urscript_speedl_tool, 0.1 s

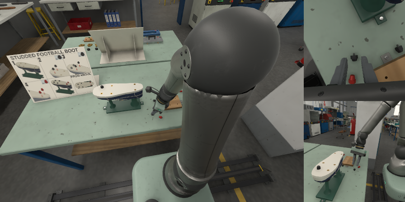R 13 576 373, -34 94 7, 22 0 98, 26. Camera 632, 0 79 61, 100 0 0

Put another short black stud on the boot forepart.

speedl(in_tool([-0.025, 0.000, 0.065, 0.00, 0.00, 0.00]), a=5)
rq_move(194)
